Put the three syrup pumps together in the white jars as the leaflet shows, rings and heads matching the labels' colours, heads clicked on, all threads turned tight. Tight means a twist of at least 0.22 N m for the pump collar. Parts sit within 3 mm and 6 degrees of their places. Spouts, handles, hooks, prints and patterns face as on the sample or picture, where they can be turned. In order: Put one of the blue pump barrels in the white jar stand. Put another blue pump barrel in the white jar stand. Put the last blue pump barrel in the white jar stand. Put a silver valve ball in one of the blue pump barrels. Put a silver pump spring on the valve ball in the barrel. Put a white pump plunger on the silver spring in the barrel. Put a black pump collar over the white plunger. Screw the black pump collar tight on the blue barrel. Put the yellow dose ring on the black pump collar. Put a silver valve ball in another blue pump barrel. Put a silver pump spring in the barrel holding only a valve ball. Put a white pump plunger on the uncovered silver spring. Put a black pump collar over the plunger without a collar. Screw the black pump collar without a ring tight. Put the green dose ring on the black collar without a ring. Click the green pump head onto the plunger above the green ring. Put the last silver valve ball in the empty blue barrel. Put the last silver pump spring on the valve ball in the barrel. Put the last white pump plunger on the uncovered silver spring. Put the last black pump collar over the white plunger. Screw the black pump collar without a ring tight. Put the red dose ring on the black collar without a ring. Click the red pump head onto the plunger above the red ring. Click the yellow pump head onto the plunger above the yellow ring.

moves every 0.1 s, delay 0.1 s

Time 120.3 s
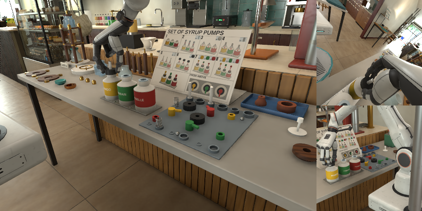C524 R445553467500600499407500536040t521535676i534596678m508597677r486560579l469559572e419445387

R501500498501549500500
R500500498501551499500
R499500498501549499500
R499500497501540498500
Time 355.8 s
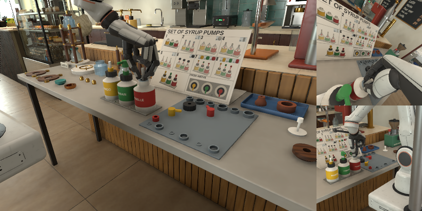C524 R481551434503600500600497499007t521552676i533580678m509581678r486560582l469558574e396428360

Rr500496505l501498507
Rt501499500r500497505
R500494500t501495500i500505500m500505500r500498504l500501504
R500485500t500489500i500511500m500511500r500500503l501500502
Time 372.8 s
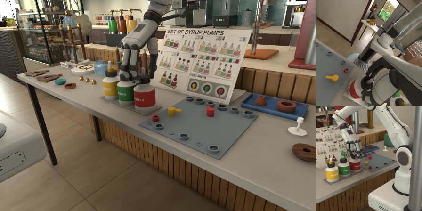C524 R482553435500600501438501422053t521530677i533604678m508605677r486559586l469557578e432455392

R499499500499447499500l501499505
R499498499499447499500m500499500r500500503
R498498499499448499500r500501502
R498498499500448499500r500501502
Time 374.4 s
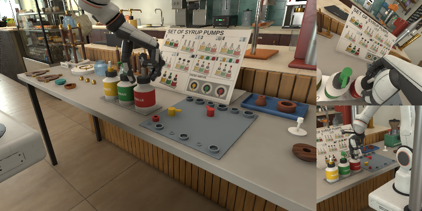C524 R481553434499600499590501543053t521529677i533604678m509603678r486557594l470555584e396428356

R500499499501490500500
R500499499501491500500
R500500499501491500500
R500500499500491500500
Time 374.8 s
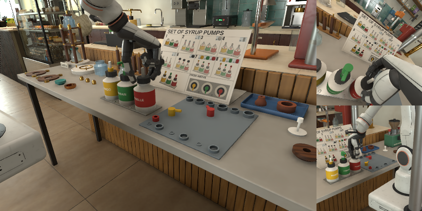C524 R481553434499600500583501556053t521529677i533604678m509603678r486557594l470555584e396427355

R500500499500491500500
R500499499500490500500
R500499499500490500500
R500500499500490500500
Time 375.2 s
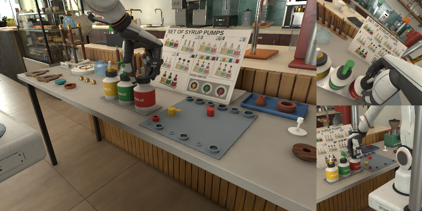C524 R481553434500600499574501567053t521529677i533604678m509603678r486557594l470555584e396427354

R500500499501489500500
R500499500501488501500
R500499500500488501500
R500499500500488500500
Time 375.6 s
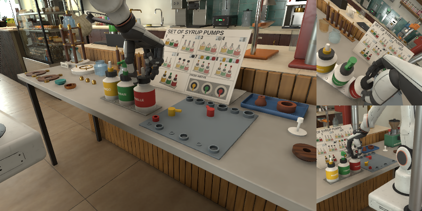C524 R481554433500600499564501577053t521529677i533604678m509603678r486557594l470555584e398428355

R500499499501489500500
R500499499501489500500
R500499500500488500500
R500499500500488500500
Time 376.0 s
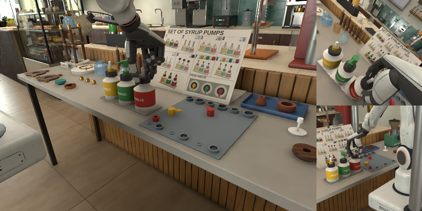C524 R481553434500600500547500588053t521529677i533604678m509603678r486557594l470555584e401428355

R500500499500481500500
R500500499500472501500
R500500499500467501500
R501500499500461501500
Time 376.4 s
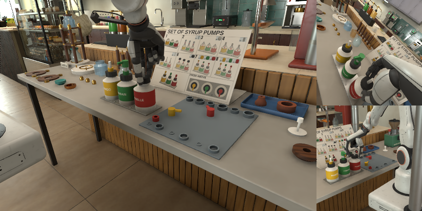C524 R481553434500600499514501599053t521529677i533604678m509603678r486557594l470555584e407430358

R501500500500453501500
R501500500500450501500
R500501499499449502500t500501500m500499500
R500501499499454502500t500505500i500496500m500495500
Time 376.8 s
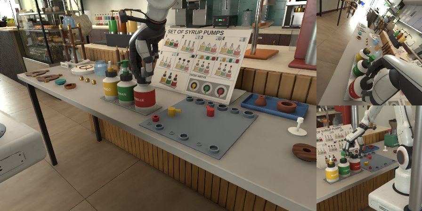C524 R481553434501600500446500584053t521529677i533604678m509603678r486557594l470555584e422436365

R501501500499463502500
R500500499499477501500t500504500i500495500m500495500
Rt500504500i501500500m500495500
Rt500504500i500501500m499500500
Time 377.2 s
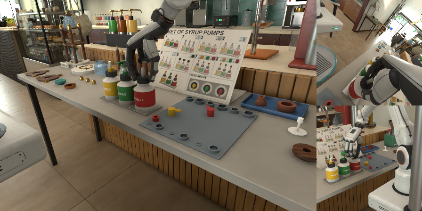C524 R482553434500600501414500552044t521534677i533600678m509599678r486557594l470555584e432445373

Rt500501500i500498500m500499500
Rt501506498i499495499m500496498r500501498l500500498
R499500499499509500500t501511498i499492499m500493498r500500496l501500496
R499500499499522500500t501514497m500492498r500500496l501501496
R499499498500536500500i499493499m500492498r500500496l501501496
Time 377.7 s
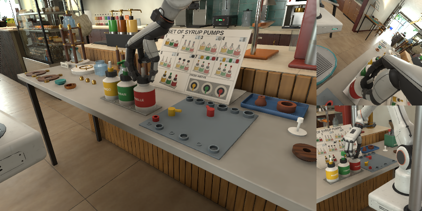C524 R482553434500600499417500555041t521536676i534599678m509598677r486557592l470555582e432444373

R499499498501546499500t502514497r500500496l501501496
R499499498501552499500r500500496
R498499498501552499500r499501496l500501497
R498499498500548499500r499501496l500501497
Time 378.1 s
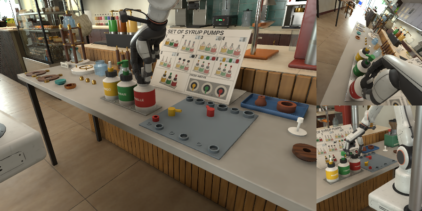C524 R482553434499600499458501591040t521536676i534599678m509597678r486557587l470557578e420435364

R498499498500542498500
R498499499500538498500r500501497l500501497
R498499499500528498500
R498499499500517498500r500502498l500501498
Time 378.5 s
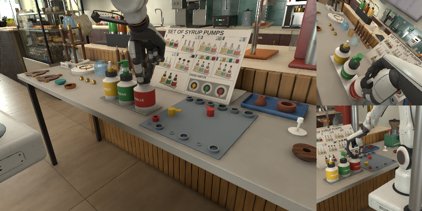C524 R481554434498600499525501597040t521536676i534599678m509597678r486558583l470558574e405429357

R498500499500512499500
R499500499500512499500
R499500499499512499500i499493498r499502499
R498500499499512500500
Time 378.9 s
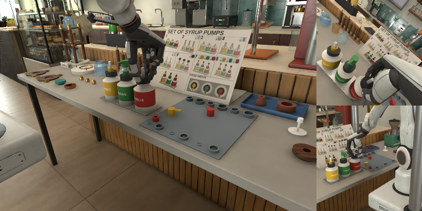C524 R481554434499600500550500586040t521536676i534599678m509597678r486560580l469559572e400428355

R499500499500512500500
R499500499500511500500
R498499499500511500500
R498499499500511500500
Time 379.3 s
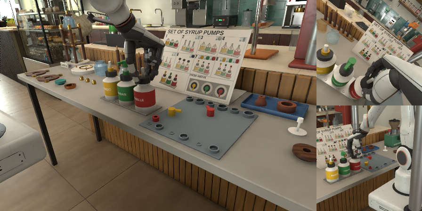C524 R481554434499600500565501576040t521537676i534599678m509597678r485561580l469559572e398428355

R499500499499510499500
R499500500499510499500
R498499500500510500500
R499499499500509500500
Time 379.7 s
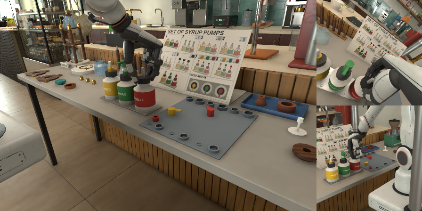C524 R481554434500600500578500563040t521537676i534599678m509597678r485561580l469559572e396427355

R499500499500509500500
R499499500500510500500
R499499500499510500500
R499499500499509500500
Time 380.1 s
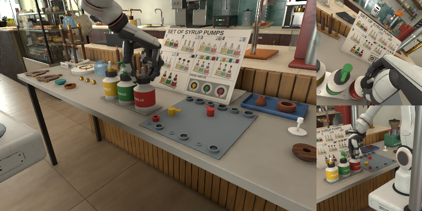C524 R481554434499600500586500551040t521537676i534599678m509597678r485561580l469559572e396427355

R499499500500509500500
R499500499500513500500
R499500500500523500500
R499499500500530500500
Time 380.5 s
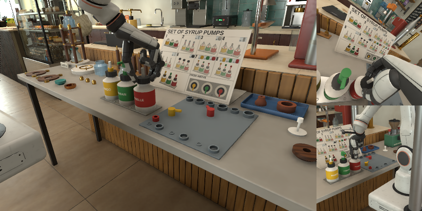C524 R481554434499600500592501539040t521537676i534599678m509597678r485561580l469559572e396428356

R499499500499533500500
R500500501499539500500
R500499501499546500500
R500499501499549500500
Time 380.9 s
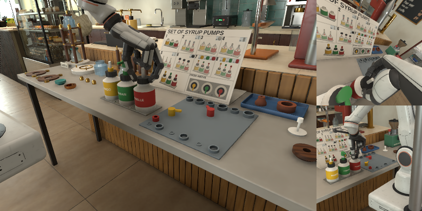C524 R481554434500600501599500486040t521536676i534599678m509597678r485561580l469559572e399429364

R500500501499551501500
R500499501499553501500
R501499501499553501500
R501500500500552501500
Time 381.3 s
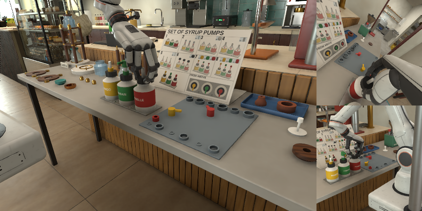C524 R481554434501600501561500421040t521536676i534598678m509597678r485561580l469559572e409437381

R501500500500553501500
R501499500500552501500
R501500499501552501500
R501500499501551501500
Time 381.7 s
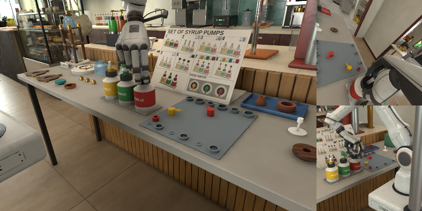C524 R481554435501600499486499401040t520536676i534598678m509597678r485561580l469559572e422449393

R501500499501551501500t502511498i499495499m500494498
R501499499502545501500t501504499i500498499m500498499
R501499499502534501500t500499500i500501500m500501500
R500499499502520501500t500499500i500501500m500501500
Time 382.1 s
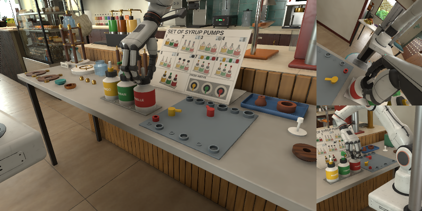C524 R481554435501600499423500436041t520536676i534599678m509598678r485561580l469559572e433456392

R500499499t501498500i500502500m500501500
R499499500501501501500t501498500i500502500m500502500
R499499500501499500500t501496500i500504500m500504500
R499500499501488500500t500497500i500502500
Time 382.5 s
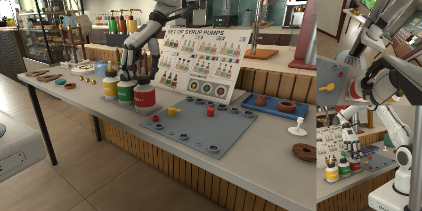C524 R482554434500600499413500451045t520534676i534601678m509600678r485561580l469559572e435456390

R499499500500475500500t500497500r500497504l501498505
R499499501500461500500r501496506l500498504
R499499500500452500500t501499500r501500507l500498508
R498499500499449500500r501499505l500499504
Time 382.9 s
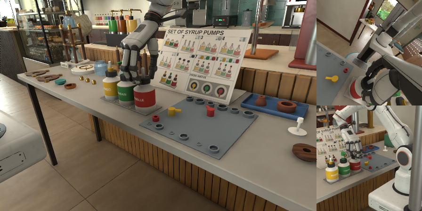C524 R482554435500600501435500424052t520530676i534603678m509603678r486558584l469557575e432455393

R498499500499447499500
R498498500499448499500r499500503l501500502
R498498499499447499500r499500503
R499498499500448499500r499500503l501500502
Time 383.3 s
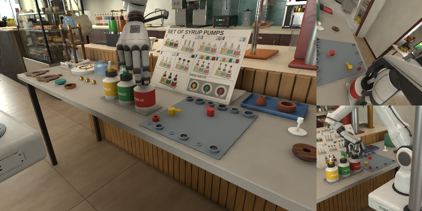C524 R481554435500600501508501400052t521530676i534603678m509603678r486558589l469556580e419446391

R499498499500448500500r500500503l500500503
R499498499500448499500r500500503
R498498499500448499500
R498498498500450499500l501499501
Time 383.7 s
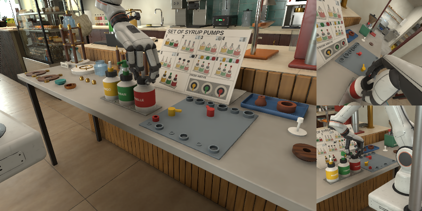C524 R481554434499600500577501436052t521530676i534603678m509603678r486558593l469556584e406435377

R499499498501452499500
R499499498501457500500
R499498498501464500500
R499498499501467500500
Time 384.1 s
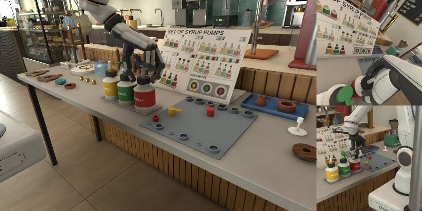C524 R481554434499600499600501503052t521530676i534603678m509603678r486557594l470555585e398429362

R499499499501473499500
R500498499502482499500
R500498499501488500500
R501499499501491500500
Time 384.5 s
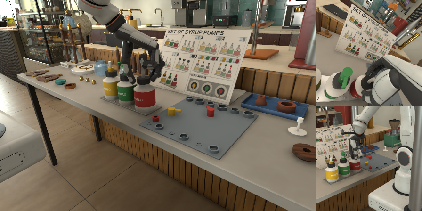C524 R480554434499600499592501540052t521530676i534603678m509603678r486557594l470555585e396428356

R500500499501491500500
R500499499501491500500
R500499499500491500500
R500499499500491500500
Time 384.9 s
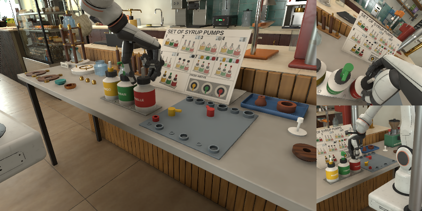C524 R481554434500600500584501555052t521530676i534603678m509603678r486557594l470555585e396427355

R500500499500491500500
R500500499500491500500
R500500499500491501500
R500499499501490501500
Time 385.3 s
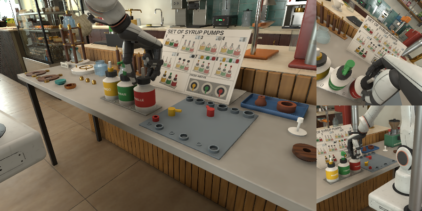C524 R481554434500600499575501566052t521530676i534603678m509603678r486557594l470555585e397427355

R500499499501489500500
R500499500500488500500
R500499500500488500500
R500499500501488500500
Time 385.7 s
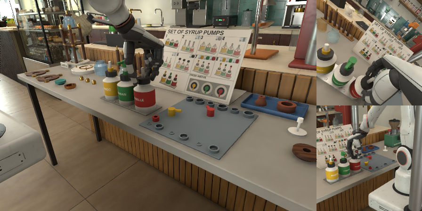C524 R481554433499600499564501577052t521530676i534603678m509603678r486557594l470555585e398428355

R500499499501489500500
R500499499500489500500
R500499500500488500500
R500500500500488500500
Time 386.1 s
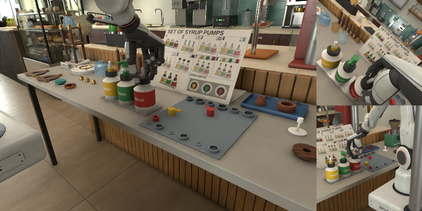C524 R481554434500600499549501587052t521530676i534603678m509603678r486557594l470555585e401428356

R500500499500482500500
R500499499500473501500
R501499499500468501500
R501500499500461501500
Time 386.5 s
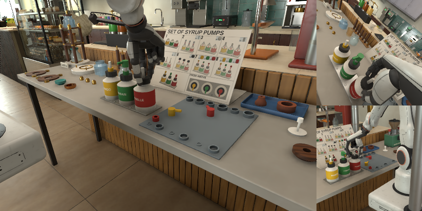C524 R481554434500600499522501598052t521530676i534603678m509603678r486557594l470555585e406430358

R500501499500453501500
R501501499500449501500
R501500500500449502500i500501500m500499500
R500500500499454502500t500504500i500496500m500495500
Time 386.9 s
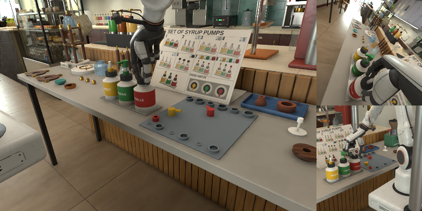C524 R481554434501600500465501594052t521530676i534603678m509603678r486557594l470555585e422436365

R500501499498462501500
R500501499498476501500t500504500m500495500
R500500499499490501500t500503500i500496500m500499500
R500500499499498501500t500503500i500501500
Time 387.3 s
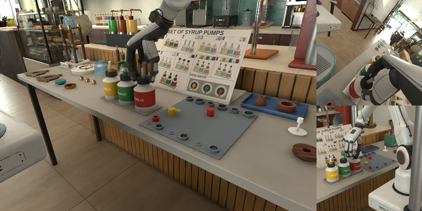C524 R482554434501600501415500552044t522534676i534600678m509599678r486557594l470555585e432445373

Rt500501500i499500500m500498499r500500499
Rt500506499i499497500m500495499r500500497l500501497
Rt501511498i499493499m500492498r500500496l501500496
Rt501513497i499493498r500500496l501501496
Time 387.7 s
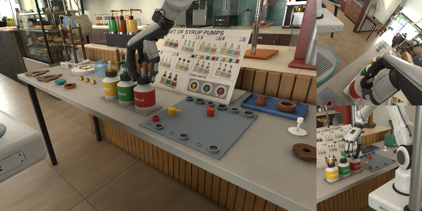C524 R482554434500600500414500551043t522535676i533600678m509598678r486557593l470555584e433445374

R499500498t501514497i499492498m500491497r500500496l501501496
Rr500500496l501501496
Rr500501496
R500500498r500501496l500501497
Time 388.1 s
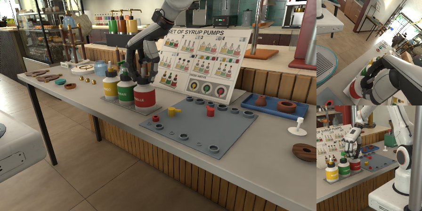C524 R482554434500600500414500551040t521536676i533599678m509597678r486557588l470557579e433445374

hold
R500500498500503500500r499501496l500501497
R499500498500514500500
R499500498500528500500r500501497l500501498
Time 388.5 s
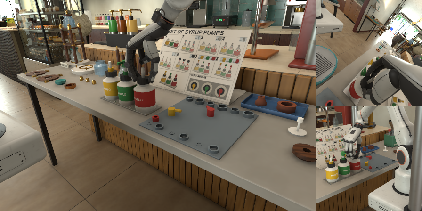C524 R482554434500600500415500552040t521536676i533599678m509597678r486558583l470558575e433445374

R499500498500541499500
R499500497500549499500r500502498l500501499
R499500497500552499500
R498500498501550499500
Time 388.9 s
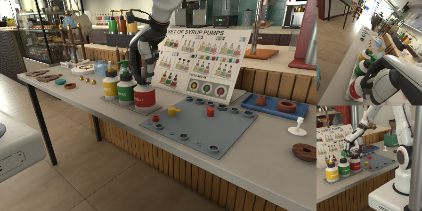C524 R482554434499600499448501585040t521536676i533599678m509597678r486559581l469559573e423437365

R498500498501545498500
R498500498500541498500
R498500498500535498500
R498499498500523498500
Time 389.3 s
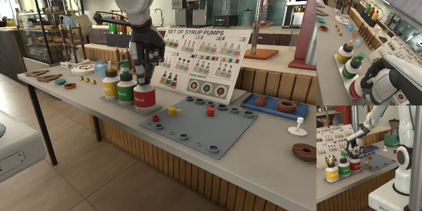C524 R481554434498600499517501599040t521536676i533599678m509597677r486560580l469559572e407430358

R498500498500515499500
R499500499500512500500
R499500499500512500500
R499500499499511499500
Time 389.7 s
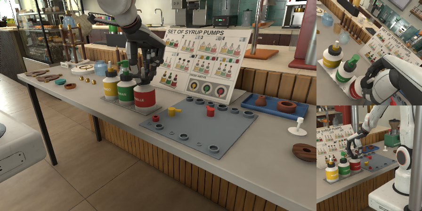C524 R481554434499600500550501587040t521536676i533599678m509597678r486560580l469559572e401428356

R499500498499511499500
R499500498500512500500
R499500498500512500500
R498500499499511500500
